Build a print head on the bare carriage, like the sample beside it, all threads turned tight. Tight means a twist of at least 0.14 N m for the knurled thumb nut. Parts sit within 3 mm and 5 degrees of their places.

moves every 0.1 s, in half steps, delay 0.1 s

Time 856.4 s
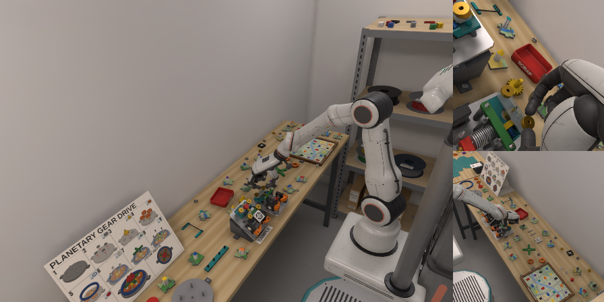C532 R528734530500600500401500516011t521543654i529588657m509564589r486561580l469559572e610605465

R502498501500498500500i497501500m500499508r500497508l501497508
R500498500499484502500t502501500i497501500m500499508r500498505l500498505
R501498498499464502500t502501500i498500500m499500508r500497507l501498508
R498498499500442500500m499499507r500498507l501499506
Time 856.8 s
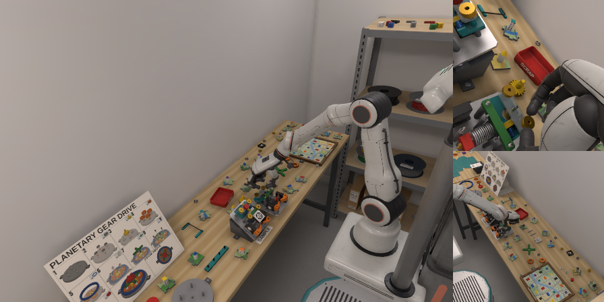C532 R528734529499600500400499502010t523544654i526589657m509563599r486559587l469556579e609606468

R498498499500430500500m500499506
R500500500498436499500m500500503
R500500500498450499500
R501498498498472499500m500500501
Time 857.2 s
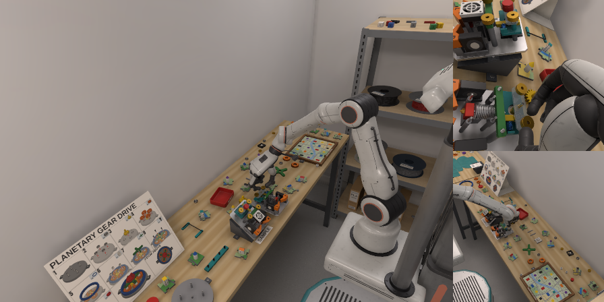C532 R527734529500600501410500457010t524544654i525589657m509562605r486557593l470556584e603611478

R501498498
R503498499497498501500
hold
hold
